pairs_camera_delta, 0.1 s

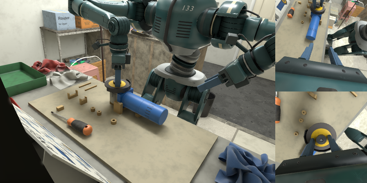R -79 -42 740, -8 88 47, -10 -47 88, 44. L 213 -21 581, -60 38 70, 62 -33 71, 52. Base. Camera 438, 7 -88 -47

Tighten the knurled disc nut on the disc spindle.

R: position x=-1 y=+0 z=+1 rotation rx=+0.1 ry=-0.1 rz=+0.0 | L: position x=+0 y=+0 z=+0 | base forward=+0 left=+0 turn_left=+0.0
